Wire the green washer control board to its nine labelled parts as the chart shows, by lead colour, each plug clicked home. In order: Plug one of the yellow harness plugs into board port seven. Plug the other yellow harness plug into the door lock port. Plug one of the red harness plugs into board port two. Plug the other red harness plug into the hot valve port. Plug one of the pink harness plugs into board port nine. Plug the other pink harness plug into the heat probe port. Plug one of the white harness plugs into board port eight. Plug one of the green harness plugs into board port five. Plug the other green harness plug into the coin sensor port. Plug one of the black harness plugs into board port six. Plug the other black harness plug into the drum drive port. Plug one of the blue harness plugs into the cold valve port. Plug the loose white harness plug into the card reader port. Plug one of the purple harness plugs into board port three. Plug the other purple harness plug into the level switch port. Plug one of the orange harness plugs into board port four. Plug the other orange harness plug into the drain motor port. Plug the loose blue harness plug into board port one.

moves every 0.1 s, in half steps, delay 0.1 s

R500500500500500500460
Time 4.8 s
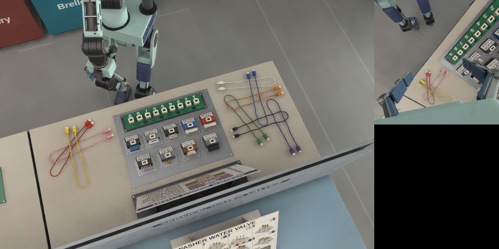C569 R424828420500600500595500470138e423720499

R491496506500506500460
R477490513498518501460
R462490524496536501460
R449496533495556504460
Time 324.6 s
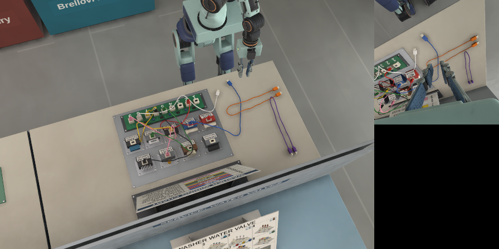C569 R578840443505597477598500521024e542716519

R519502499510428503500
R521504498509426505500
R522506500507422506500
R524508501507416508500
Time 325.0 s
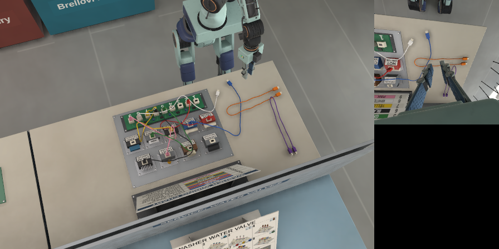C569 R582841443511599488573500568024e547717515

R524508501506414509500
R526510500504414509500
R526514500502414510500
R524516501502414510500
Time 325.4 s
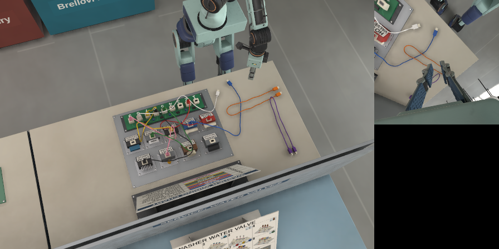C569 R588843443508600499518500598024e556718509

R520518503500424511500
R519520503499438509500
R515526500498460505500
R509528501498478501500
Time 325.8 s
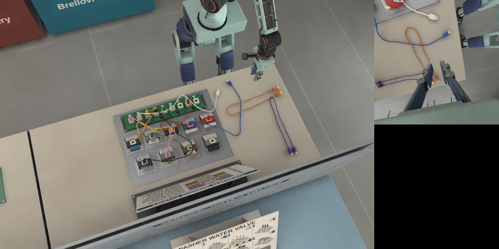C569 R593847444500600501467499594024e563720504

R503518501
R501506502
hold
hold
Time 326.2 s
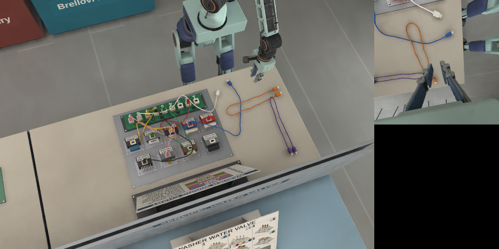C569 R593851444500600501461499592024e565721502

hold
B500497500
B499491500
B498483500
B497477500
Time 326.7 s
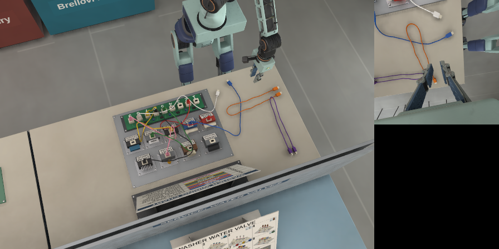C569 R592851443500600501461499592024e564721502

B496472500
B496469500
B495467500
B495466500
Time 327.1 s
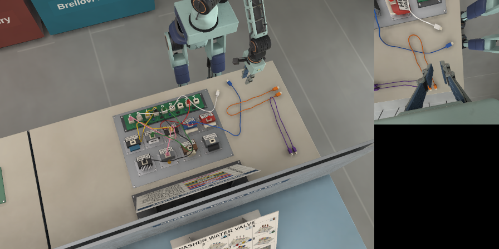C569 R581850441500600501461499592024e552721499

B496467500
B496468500
B496471500
B497476500
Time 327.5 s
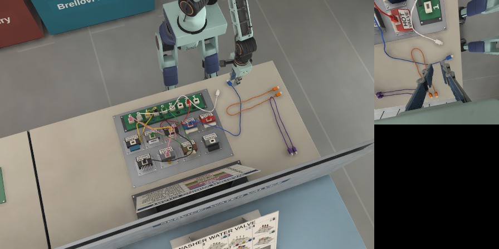C569 R566850438500600501461499592024e538721496

B498482500
B499488500
B499494500
hold
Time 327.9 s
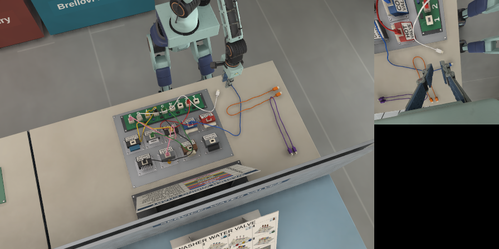C569 R558850436500600501461499592024e529721495

hold
hold
hold
R501488491501494497500
